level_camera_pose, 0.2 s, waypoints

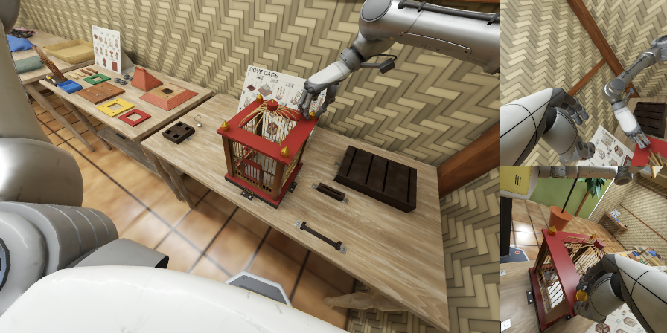R 203 306 476, 1 100 -1, -100 1 -7, 17, tips 16 34 134, 26 68 135, 7 67 135, -11 44 70. L 37 3 518, 32 94 13, -87 34 -35, 42, tips 14 -22 134, 25 -80 135, 7 -80 135, -11 -80 131. Base. Camera 583, 0 77 64, 100 0 0
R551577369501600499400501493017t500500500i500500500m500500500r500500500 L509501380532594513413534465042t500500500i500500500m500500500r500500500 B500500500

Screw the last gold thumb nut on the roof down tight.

R551577369501600500406501535001t503527489i498486495m499489495r500500497 L509501379532594513413534465042r500499500
